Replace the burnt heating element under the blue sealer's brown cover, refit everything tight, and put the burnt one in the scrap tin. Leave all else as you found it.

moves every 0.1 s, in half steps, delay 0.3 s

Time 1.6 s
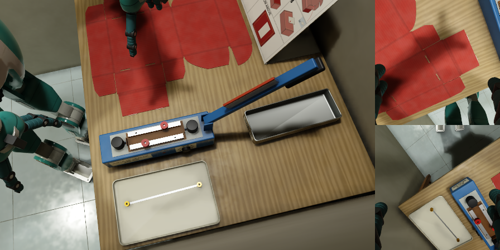C569 R414640289499600500533501594126t500425646i512574647m488574647e366600235 L466645371500600500467500406126t500575645i512426647m488426647e432592437

hold
R500500502
R501500512496496500500
R501498526488488503500e525478525
R502496538482482503500e538462540
R500494546474478503500e543450552
R496494548468476502500e547444566
R496488544464474500500e542434574
R496490536464478500500e534438574
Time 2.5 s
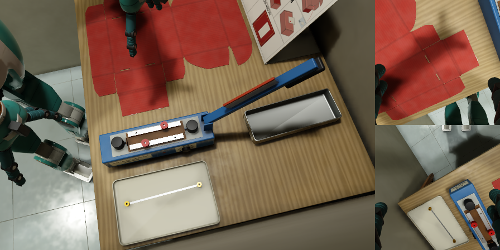C569 R415639295498599490524511597126t500425646i512574647m488574647e374593243 L466645371500600501467500406126t500575645i512426647m488426647e432592437

R497486526466482498500e524442571
R499488516470486498500e515452557
R498492508480492499500e510470540
R498498504490496500500e505486520
hold
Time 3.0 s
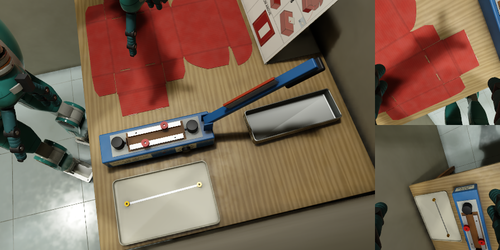C569 R414636304503592460506539592126t500425646i512574647m488574647e381579258 L466645371500600500467500406126t500575645i512426647m488426647e432592437

R500500500
hold
hold
B501501497
B505503488
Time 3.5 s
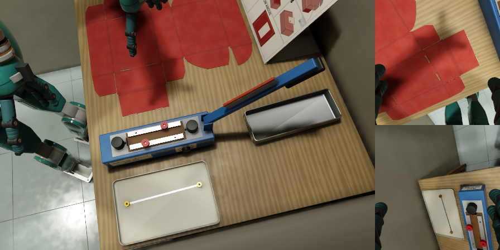C569 R414635305505587452502548587126t500425646i512574647m488574647e383575264 L466645371500600500467500406126t500575645i512426647m488426647e432592437

B511507474
B516511461
B521514449
B526516440
B529517432
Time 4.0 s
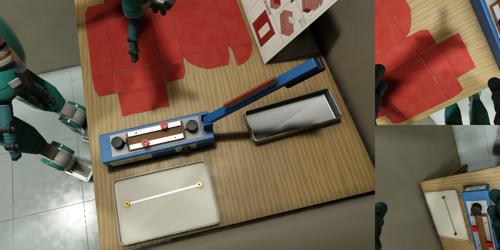C569 R414635300501587452508548587126t500425646i512574647m488574647e381575262 L471645362500600500461500408126t500575645i512426647m488426647e442592430

B531518427
B532519425
B531519426
B530518428
B528516433
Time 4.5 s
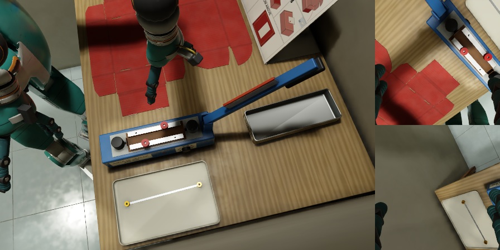C569 R415635282489587453530548582126t500425646i512574647m488574647e373575254 L486645328500600501438500421126t500575645i512426647m488426647e475592402

B525515441
B521513451
B515510462
B510506475
R496498502 B504503489
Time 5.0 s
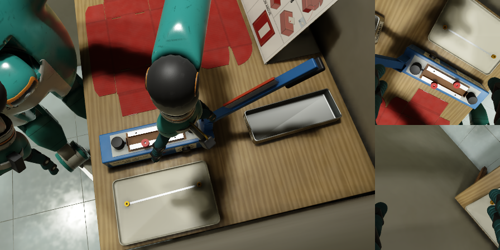C569 R412635266478587457549548573126t500425646i512574647m488574647e363575249 L491645294500600501421500438126t500575645i512426647m488426647e497592368

hold
hold
hold
hold
hold
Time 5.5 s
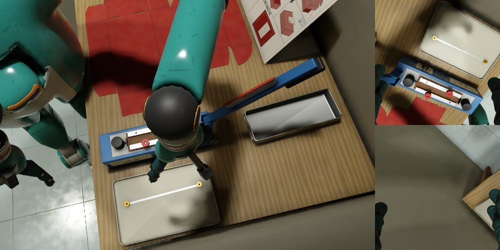C569 R410635264476587458552548570126t500425646i512574647m488574647e361575249 L491645288500600501419500442126t500575645i512426647m488426647e501592362

hold
hold
hold
hold
hold
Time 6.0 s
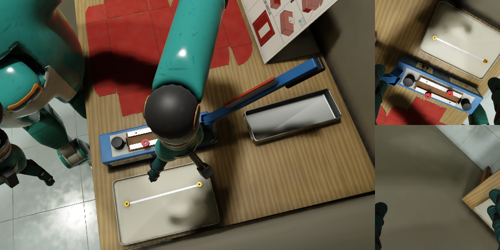C569 R410635264476587458552548570126t500425646i512574647m488574647e361575249 L491645288500600501419500442126t500575645i512426647m488426647e501592362

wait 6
L493508512500526500500t500493500i500507500m500507500
L485518527500556500500t500488500i500512500m500512500
L480524539500576500500t500489500i500511500m500511500
L476526543500588498500t500491500i500511500m500511500
L474528545500594498500t500493500i500511500m500511500
L474530547500596500500t500494500i500511500m500511500
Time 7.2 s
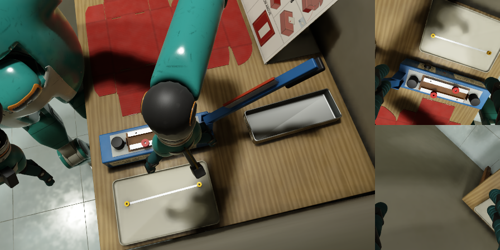C569 R410635264476587458552548570126t500425646i512574647m488574647e361575249 L489648292500600501406500466114t500566646i512435647m488435647e502594366

L474530547500596500500t500494500i500511500m500511500e506506542
L474530547500596500500t500494500i500511500m500511500e504504538
L474528547502594500500t500493500i500511500m500511500e504506536
L476528545502594500500t500492500i500511500m500511500e504510536
L476532543502596500500t500491500i500512500m500512500e502508532
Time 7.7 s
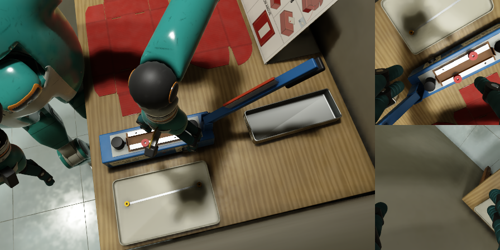C569 R410635264476587458552548570126t500425646i512574647m488574647e361575249 L482656305501600499414501551087t500555646i512452647m488452647e504596377

L478536539500594500500t500491500i500512500m500512500
L484540531500588500500t500491500i500512500m500512500
L489542521502578500500t500491500i500511500m500511500
L495536510502560500500t500489500i500506500m500506500
L498526502502544500500t500488500i500504500m500504500
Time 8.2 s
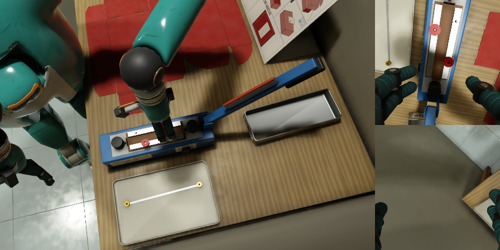C569 R410635264476587458552548570126t500425646i512574647m488574647e361575249 L476664316501600499485501599057t500543646i512469647m488469647e505599386

L500512500500522500500t500487500
Lt500495499i500505499m500505499
L500500500500500500500t500496500i500501500m500501500
Lt500498500
L500504500t500495500i500501500m500501500
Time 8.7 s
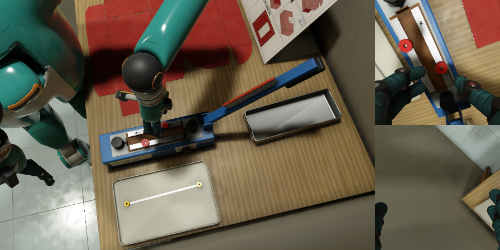C569 R410635264476587458552548570126t500425646i512574647m488574647e361575249 L475671318500600500526500597032t500526646i512478647m488478647e505602386

L502516504t500494498i500505499m500505499
L502532508t500498500i500501500m500501500
L502540510
L502542508
L502536504
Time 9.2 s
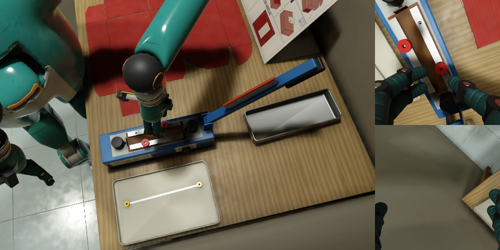C569 R410635264476587458552548570126t500425646i512574647m488574647e361575249 L475674319500600500526500597022t500520645i512481646m488481646e506604386

L502528502
L500516500
hold
hold
Lt500495500i500504500m500504500
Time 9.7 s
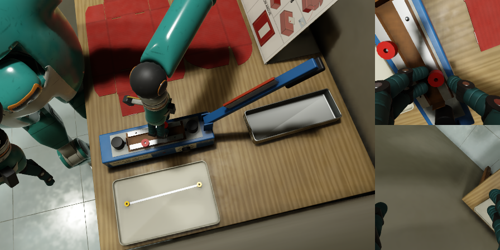C569 R410635264476587458552548570126t500425646i512574647m488574647e361575249 L475682320500600500526500597024t500521646i512480647m488480647e506607387

Lt500494500i500505500m500505500
Lt500494500i500505500m500505500
Lt500494500i500500499m500505500
Lt500499499i500500499m500505500
Lt500497499i500503499m500501500
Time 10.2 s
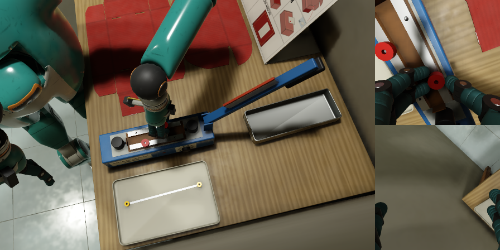C569 R410635264476587458552548570126t500425646i512574647m488574647e361575249 L475683320500600500526500597017t500517646i512482647m488484647e506608387

Lt500490496i500510497m500506497
Lt500482492i500515495m500512494
Lt500482492i500515495m500512495
Lt500481491i500517494m500512495
Lt500479490i500518493m500513494
Lt500478489i500519493m500514494
hold
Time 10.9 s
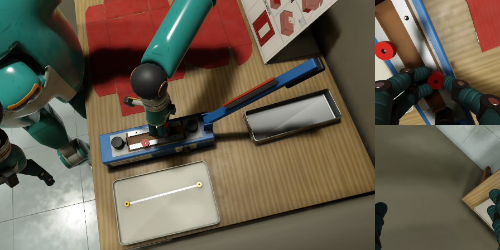C569 R410635264476587458552548570126t500425646i512574647m488574647e361575249 L475683320500600500526500597013t500514646i512482647m488487646e506608387

L498500500500494500500
L498500500500458500500e500494496
L496500500502416500500
L496498498500396500500t500482491i500511496m500513495
L498498498500392502500t500484493i500509497m500511496
L498498498500392502500t500482492i500510496m500513495
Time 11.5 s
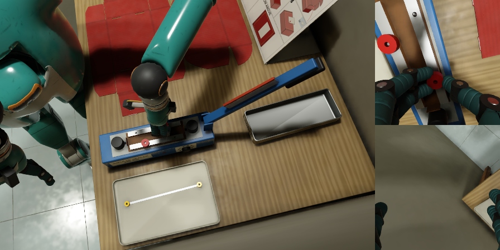C569 R410635264476587458552548570126t500425646i512574647m488574647e361575249 L475683320500600500494500600010t500513645i512487646m488487646e506607387

L498498496500392500500t500484492i500510496m500512495e500500496
L498500496500392500500t500482491i500511495m500513494
L498500496498390500500t500480490i500513495m500515493
L500498496498390500500t500479490m500516493
L500498494498392500500i500514495m500515494e500500496
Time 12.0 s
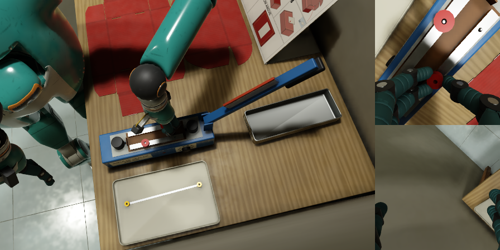C569 R410635264476587458552548570126t500425646i512574647m488574647e361575249 L475683320500600500418500557010t500514645i512486646m488487646e506608386

L500500498500500500500i500519493m500506498
Lt500479489i500522492m500496503
Lt500484492i500526490m500502500
Lt500485492m500504498
hold
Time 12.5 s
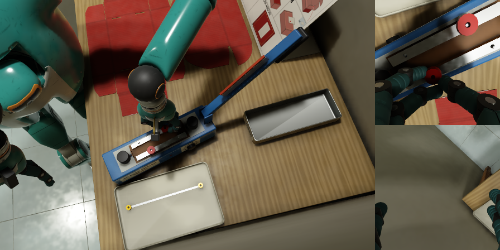C569 R410635264476587458552548570126t500425646i512574647m488574647e361575249 L475683319501600500401501511003t500509644i512479648m488499641e506609386

L500500500500500500500
hold
hold
hold
hold
L500500500500500500500
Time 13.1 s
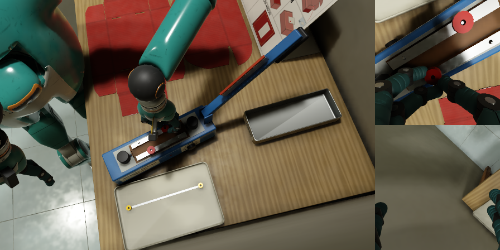C569 R410635264476587458552548570126t500425646i512574647m488574647e361575249 L475683319501600499401501511002t500509644i512480648m488500641e506609386

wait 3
Lt500490496i500518494m500502500
Lt500498499i500504499m500501500
Lt500501500i500499500m500499500
Lt500502500i500498500m500497500
Lt500503500i500497500m500496500
Lt500506499i500496499m500491501
Lt500512500i500492498m500483503
Li500496499m500479505
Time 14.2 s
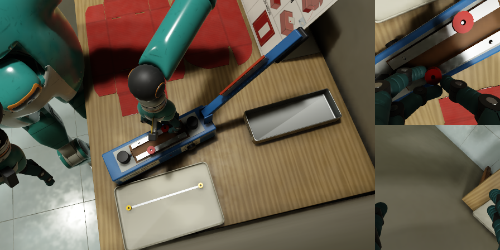C569 R410635264476587458552548570126t500425646i512574647m488574647e361575249 L475683319501600499401501511007t500512645i512478648m488499641e506609386

Lt500507501i500501500
Li500504500m500492502
L500496502
L498480506504500502500t500501500
L494468506t500507500i500495499m500494500
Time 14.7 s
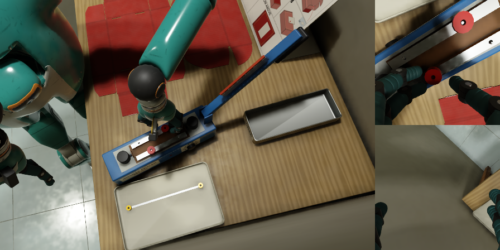C569 R410635264476587458552548570126t500425646i512574647m488574647e361575249 L475683319501600499401501511032t500524645i512474647m488477646e506609386

L488470495500504500500t500515500i500486500m500485500
L483476485500512500500t500522500i500479500m500478500
L481484481500524500500t500525500i500474500m500474500
L481492479500532500500t500523500i500476500m500476500
L481496479500536500500
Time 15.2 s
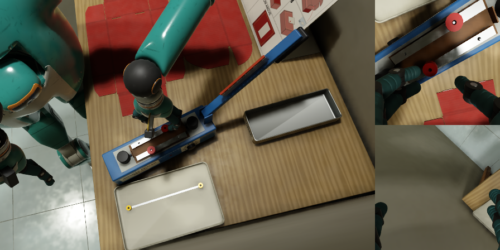C569 R410635264476587458552548570126t500425646i512574647m488574647e361575249 L473677319500600500401500513050t500534646i512467647m488468646e506607386

L481496479500536500500
L479498479500536500500
L479500479500536502500
L481502481500536502500
L481500481500536500500
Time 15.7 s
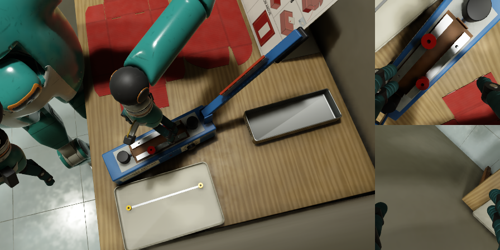C569 R410635264476587458552548570126t500425646i512574647m488574647e361575249 L467675313500600501411500546103t500561646i512440647m488440647e505608376

L479500479500536500500
L479500479500536500500
L479500479500536500500e494498468
L481500479500536500500
L483500481500534500500
